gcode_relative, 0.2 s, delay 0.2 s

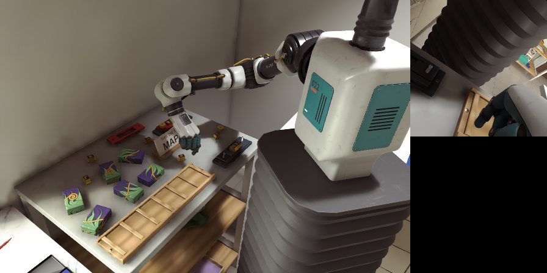R 270 -374 935, 4 3 -100, -53 85 1, 19, tips 15 23 125, 15 71 125, 6 44 74, -10 40 66, -22 38 59. Base. Camera 471 541 1654, -22 -79 -58, -97 24 4

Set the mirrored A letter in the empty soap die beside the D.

G91 G1 X0.8 Y0.1 Z-0.2
M100 (base) 0.5 0.4 0.0
